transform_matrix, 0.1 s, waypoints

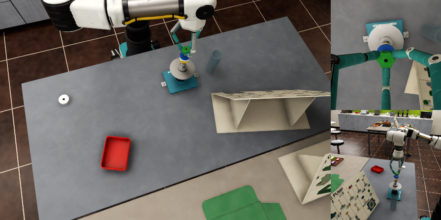R 488 22 1052, 0 0 -100, 68 73 0, 22, tips 0 -18 199, 16 8 199, -14 8 199. Base. Camera 934 -310 1791, -32 19 -93, 43 90 4
matrix: -0.732 0.681 -0.003 0.488 0.681 0.732 0.002 0.022 0.003 -0.001 -1.000 1.052; gripper: 0.022; thumb: 0.000 -0.018 0.199; index: 0.016 0.008 0.199; middle: -0.014 0.008 0.199
base: 0.000 0.000 0.000

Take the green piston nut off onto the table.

matrix: -0.732 0.682 -0.002 0.484 0.682 0.732 0.001 0.012 0.003 -0.001 -1.000 1.079; gripper: 0.007; thumb: 0.000 -0.003 0.195; index: 0.001 -0.004 0.192; middle: 0.001 -0.001 0.193
base: 0.000 0.001 0.000
